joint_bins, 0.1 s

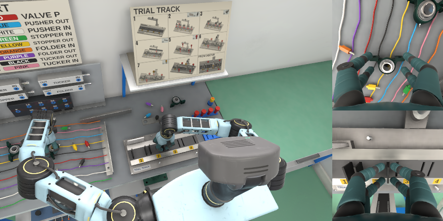R joints 52 22 -78 101 -125 94 -17, 385 -28 48, -1 -2 -100, 2 -100 2, 12, tips 19 -14 131, 19 14 131, -19 14 131, -19 -13 131. L joints 87 55 -117 62 -88 68 31, 506 496 55, -8 19 -98, 93 37 0, 64, tips 19 40 131, 19 -40 131, -19 -40 131, -19 40 131. Torso joints 792. Base. Camera -3 254 1107, 46 -29 -84, -30 -94 15

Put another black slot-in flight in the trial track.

129 128 129 130 129 130 129 25 128 128 128 128 128 128 128 128 128 128 128 128 128 128 128 128 128 128 128 146 128 128 128 128 128 128 128 128 128 128 128 128 128 128 128 128
